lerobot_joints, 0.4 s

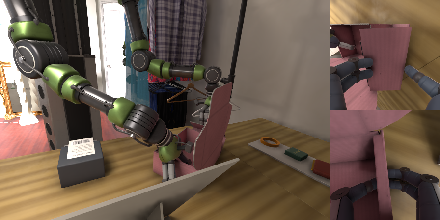R joints -19 10 62 46 -43 70, 580 -13 808, 48 0 -88, 2 -100 1, 4, tips 0 -9 128, 12 11 130, -12 12 131. L joints 15 8 82 -1 -82 -103, 529 259 885, 13 -60 -79, 5 80 -60, 58, tips 0 46 134, 12 -29 130, -12 -29 130. Torso joints 767. Base. Camera 755 -369 1174, -55 77 -32, 80 60 4
{"right_j1.pos": -18.9, "right_j2.pos": 10.2, "right_j3.pos": 61.6, "right_j4.pos": 46.5, "right_j5.pos": -43.2, "right_j6.pos": 70.1, "right_grip.pos": 3, "right_thumb_x.pos": 0.0, "right_thumb_y.pos": -9.3, "right_thumb_z.pos": 127.9, "right_index_x.pos": 11.5, "right_index_y.pos": 11.3, "right_index_z.pos": 130.4, "right_middle_x.pos": -11.5, "right_middle_y.pos": 11.6, "right_middle_z.pos": 130.8, "left_j1.pos": 15.5, "left_j2.pos": 8.1, "left_j3.pos": 81.6, "left_j4.pos": -0.9, "left_j5.pos": -81.6, "left_j6.pos": -103.2, "left_grip.pos": 46, "left_thumb_x.pos": 0.0, "left_thumb_y.pos": 46.0, "left_thumb_z.pos": 134.1, "left_index_x.pos": 11.5, "left_index_y.pos": -29.0, "left_index_z.pos": 130.4, "left_middle_x.pos": -11.5, "left_middle_y.pos": -28.6, "left_middle_z.pos": 130.5, "t1.pos": 767.3, "forward.pos": 0.0, "left.pos": 0.0, "turn_left.pos": 0.0}

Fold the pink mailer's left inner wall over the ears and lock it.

{"right_j1.pos": -19.3, "right_j2.pos": 10.0, "right_j3.pos": 59.9, "right_j4.pos": 48.8, "right_j5.pos": -40.4, "right_j6.pos": 66.4, "right_grip.pos": 0, "right_thumb_x.pos": 0.0, "right_thumb_y.pos": 1.7, "right_thumb_z.pos": 120.3, "right_index_x.pos": 11.5, "right_index_y.pos": 0.4, "right_index_z.pos": 124.5, "right_middle_x.pos": -11.5, "right_middle_y.pos": -0.3, "right_middle_z.pos": 124.6, "left_j1.pos": 18.0, "left_j2.pos": 8.5, "left_j3.pos": 87.0, "left_j4.pos": -7.4, "left_j5.pos": -87.8, "left_j6.pos": -98.8, "left_grip.pos": 47, "left_thumb_x.pos": 0.0, "left_thumb_y.pos": 39.2, "left_thumb_z.pos": 136.3, "left_index_x.pos": 11.5, "left_index_y.pos": -37.0, "left_index_z.pos": 137.4, "left_middle_x.pos": -11.5, "left_middle_y.pos": -36.6, "left_middle_z.pos": 137.5, "t1.pos": 767.3, "forward.pos": 0.1, "left.pos": -0.1, "turn_left.pos": 0.0}
